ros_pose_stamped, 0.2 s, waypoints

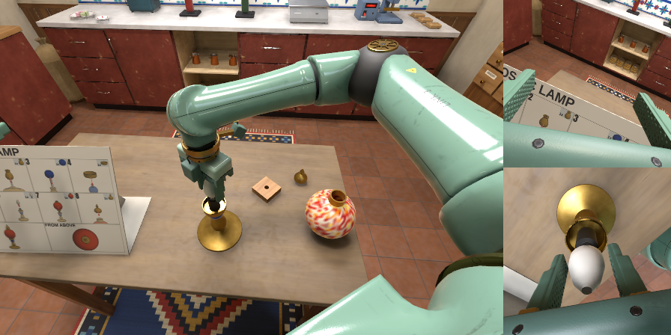R 453 -90 201, -1 1 -100, -91 -41 1, 46. L 645 295 358, 96 -16 -25, -16 -99 1, 110. Base. Camera 129 -35 618, 61 -30 -73, -44 -90 0
right_pose: {position: {x: 0.4525, y: -0.0897, z: 0.2014}, orientation: {x: 0.840, y: -0.543, z: -0.005, w: 0.000}}
right_gripper: {position: 0.0460}
left_pose: {position: {x: 0.6454, y: 0.2952, z: 0.3579}, orientation: {x: 0.787, y: -0.063, z: 0.611, w: 0.054}}
left_gripper: {position: 0.1100}
base: {forward: 0.0000, left: 0.0000, turn_left: 0.000}

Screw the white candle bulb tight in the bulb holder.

right_pose: {position: {x: 0.4529, y: -0.0897, z: 0.2006}, orientation: {x: 0.945, y: -0.328, z: -0.001, w: 0.001}}
left_pose: {position: {x: 0.6454, y: 0.2954, z: 0.3578}, orientation: {x: 0.787, y: -0.063, z: 0.611, w: 0.054}}
